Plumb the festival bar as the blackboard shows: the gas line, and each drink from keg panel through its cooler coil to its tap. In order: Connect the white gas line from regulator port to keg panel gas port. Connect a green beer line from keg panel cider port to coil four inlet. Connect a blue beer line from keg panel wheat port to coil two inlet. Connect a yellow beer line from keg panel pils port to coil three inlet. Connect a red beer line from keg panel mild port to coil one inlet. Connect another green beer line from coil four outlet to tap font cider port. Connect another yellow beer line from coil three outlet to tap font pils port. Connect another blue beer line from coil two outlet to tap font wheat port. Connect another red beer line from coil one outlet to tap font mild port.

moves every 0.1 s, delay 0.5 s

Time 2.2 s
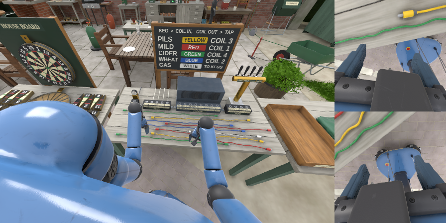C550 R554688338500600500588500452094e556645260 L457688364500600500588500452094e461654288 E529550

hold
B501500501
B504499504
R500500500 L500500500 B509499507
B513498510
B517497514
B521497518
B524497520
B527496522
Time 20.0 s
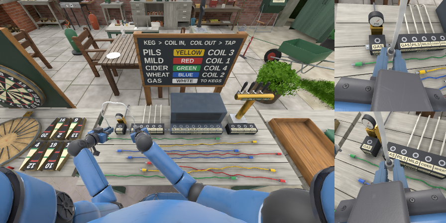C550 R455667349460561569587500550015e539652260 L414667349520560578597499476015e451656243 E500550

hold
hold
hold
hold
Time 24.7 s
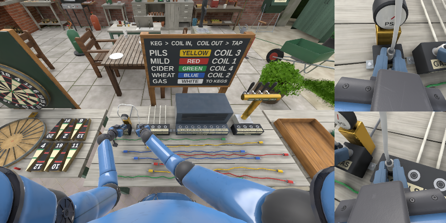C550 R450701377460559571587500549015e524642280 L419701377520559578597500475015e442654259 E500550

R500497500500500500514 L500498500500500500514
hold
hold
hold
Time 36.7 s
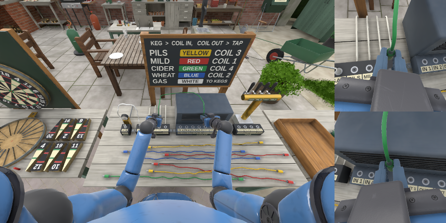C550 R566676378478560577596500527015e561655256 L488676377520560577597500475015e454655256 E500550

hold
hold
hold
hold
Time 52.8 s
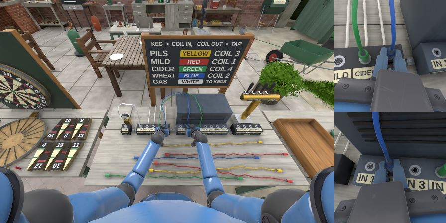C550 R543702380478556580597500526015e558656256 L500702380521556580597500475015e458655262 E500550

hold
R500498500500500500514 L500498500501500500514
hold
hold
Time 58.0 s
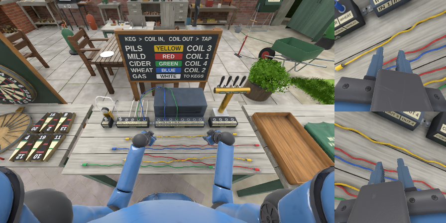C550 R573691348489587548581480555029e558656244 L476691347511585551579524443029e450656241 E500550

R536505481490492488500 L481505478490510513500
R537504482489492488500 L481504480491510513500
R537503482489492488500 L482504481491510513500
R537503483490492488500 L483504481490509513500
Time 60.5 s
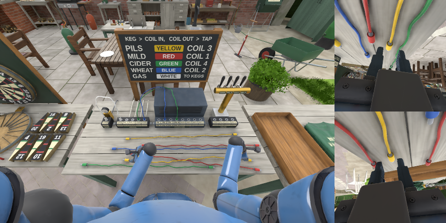C550 R637708319559580491514500599029e564655254 L444708316440580504493500400029e449656240 E500550

R516515498 L483516501
R509516499 L490518501
R503514499 L496515501
R500510500 L499510500500500500500
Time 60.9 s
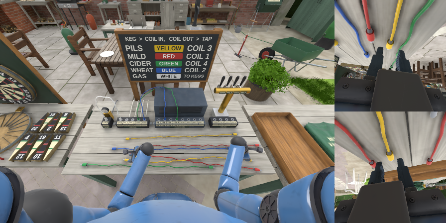C550 R641709319559580491514500599029e565655255 L439709316440580504494500400029e449656239 E500550

R500506500 L500506500
R500502500
hold
R500500500500500500471 L500500500500500500471
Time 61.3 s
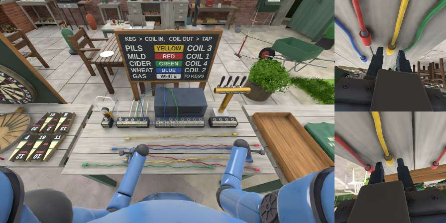C550 R647715318560580491514500599029e568655258 L433716317440580504494500400029e449656238 E500550

hold
hold
hold
hold
hold
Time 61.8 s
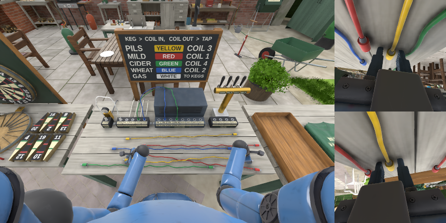C550 R647718318560580491514500599029e568654258 L433718317440580504494500400029e449656238 E500550

hold
hold
R498491501502501502500 L500491500501498498500
R496482502504503504500 L501481501503496495500
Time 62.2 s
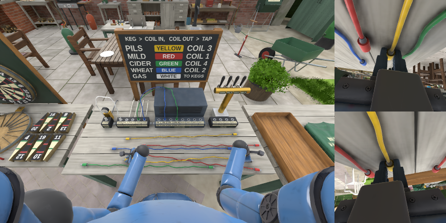C550 R647718318560580491514500599015e568654258 L433718317440580504494500400015e449656238 E500550

R493477502507506507500 L501477502506494492500
R490476503509508510500 L501476503508491489500
R487476505510508512500 L501476505509490488500
R485477507510508512500 L501477506509490488500
R483477508510508512500 L502477508509490487500
R482477508510508512500 L502477508509490487500
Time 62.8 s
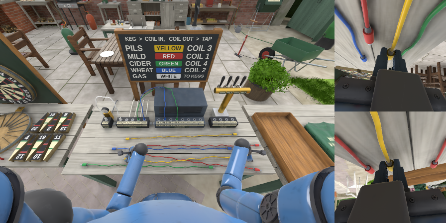C550 R646711319555584494519495598015e568655257 L433711317446584505499505400015e449656236 E500550

R480477509510508512500 L501477509509490488500
R478477510509509511500 L500477509509490488500
R477477510509509511500 L500477510509490487500
R475477511510508512500 L501477511509490487500
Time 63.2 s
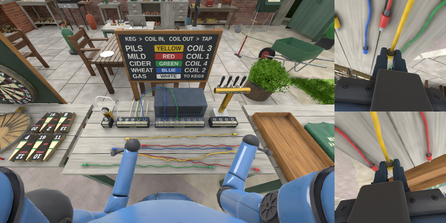C550 R640702321541591501531486594015e568655257 L434702320460591509515516402015e449656235 E500550

R474477512511508512500 L501476511509491488500
R473477512510508512500 L500476511509491488500
R471477512510508512500 L499476512509490487500
R469476513510508512500 L499476513509490487500
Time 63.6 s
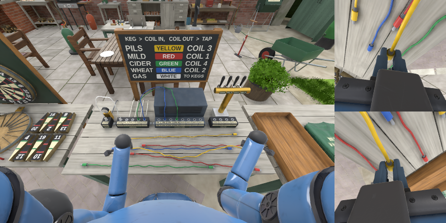C550 R629691326523597512548478585015e569654258 L434691324478596519536526410015e450656237 E500550

R468475513510508512500 L500476513509490487500
R466475514510508512500 L499475514509490487500
R464474515510508512500 L499474515509490488500
R462473515510508511500 L499473515509490488500
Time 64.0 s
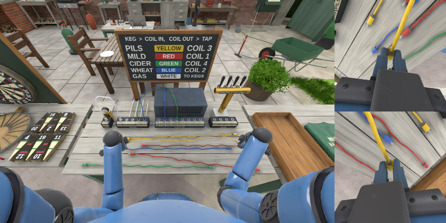C550 R617680331508596525562475574015e568655257 L434680330493595530554529421015e450656240 E500550

R459473516510508511500 L498472516509491487500
R457472517510508512500 L497472517509491487500
R456472517510508511500 L497472517508491488500
R455472517510507510500 L497472517508491489500
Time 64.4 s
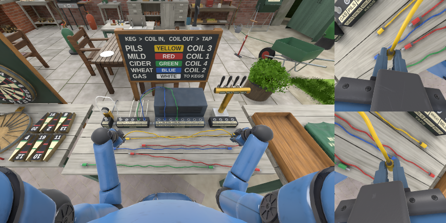C550 R602669337495592540575477562015e567655256 L434669336505590543571527435015e449656244 E500550

R455473516509506510500 L497473517508492490500
R455474516508506509500 L497474516507493491500
R455474517507506508500 L497474516506493492500
R455475517506505508500 L497475516506494492500
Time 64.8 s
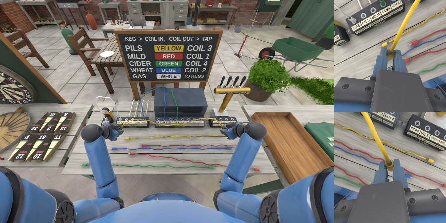C550 R583657345487583554586482549015e563655255 L433657343515582556584520449015e447656250 E500550

R454476516506504507500 L496476516505495493500
R454476516506504506500 L496477516505495494500
R454477516505503505500 L496478516504496495500
R453478516504502504500 L496478516504496495500
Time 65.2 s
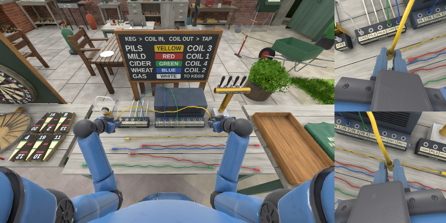C550 R563645352482574565592489538015e561655256 L431645351519573566591512461015e444655257 E500550

R453479516503502504500 L496479516503497496500
R453480516503502504500 L496480517503498497500
R454481517502502503500 L496481518502498497500
R454481519502501502500 L496482519502498497500
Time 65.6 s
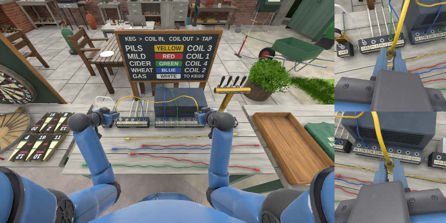C550 R542635359480567572595495532015e557654263 L430635358520566572595506468015e440653264 E500550

R454483522502501502500 L496483521502498498500
R458488525 L496488525
R472503530501500501500 L497503531501499499500
R488520534 L499519535
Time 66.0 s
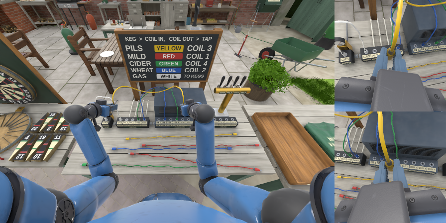C550 R521626366479563575596499528015e548650274 L428626365521562576596502472015e436650273 E500550

R498535530 L501535529
R502545522 L501545522
R503551515 L501550515
R502553511 L500551511
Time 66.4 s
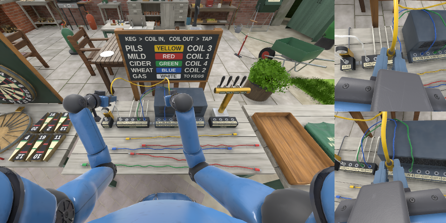C550 R504622378479561576596500527015e539645284 L426622377521560577597500474015e434646282 E500550

R502553509 L499553508
R503553508 L498554507
R506554505 L496554505
R510554504 L493552503
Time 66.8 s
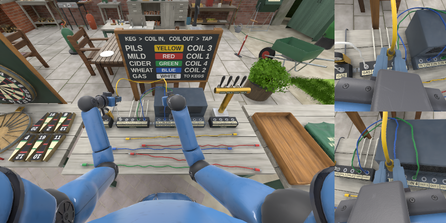C550 R502640388478561576596500527015e541646281 L426640388521560577597499474015e436648279 E500550

R517551504 L486550503
R521546505 L480546505
R516544505 L485543505
R507540504 L493540504
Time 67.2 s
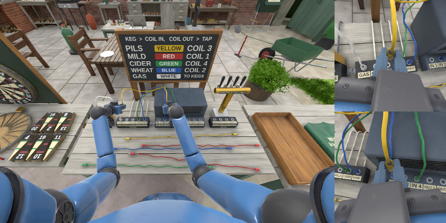C550 R503663392478561576596500527015e545649276 L425664392521560577597499474015e439650274 E500550

R502530502 L498531502
R501520500 L500520500
R501510499 L501509499
L501502499
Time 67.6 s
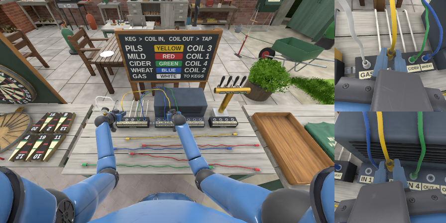C550 R510685395478561576596500527015e547650274 L419685394521560577597499474015e437649275 E500550

hold
hold
hold
R500503500501501500500 L499502501
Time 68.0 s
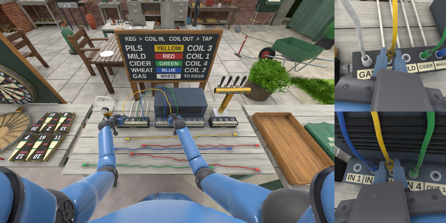C550 R511695395478561576596500527015e548650275 L418695395521560577597500475015e436649276 E500550

R500506500 L499504501
R500507500501500501500 L500506500
R500507500 L500507500
R500509500 L500509500
R500511500 L500511499
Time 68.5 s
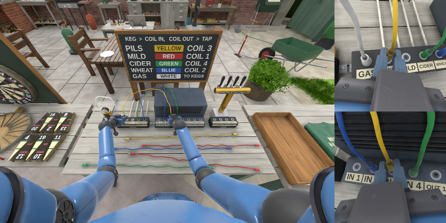C550 R511695395479561577596500527015e547650275 L418695395521560577597500475015e436649276 E500550

R500515499 L500515499
R500519500 L500519500
R500521500 L500520500
R500523500 L500521500
